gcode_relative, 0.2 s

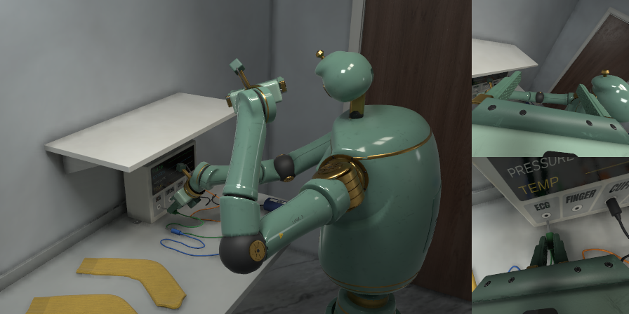R 670 -6 61, 67 -9 -74, -13 -99 0, 14. L 310 170 561, 33 -94 -7, -90 -34 29, 110. Base. Camera -86 1271 868, 35 -85 -39, -93 -38 0

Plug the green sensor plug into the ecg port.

T1 G91 G1 X3.9 Y-0.2 Z0.2 A0.0 B0.0 C0.5 S0.4
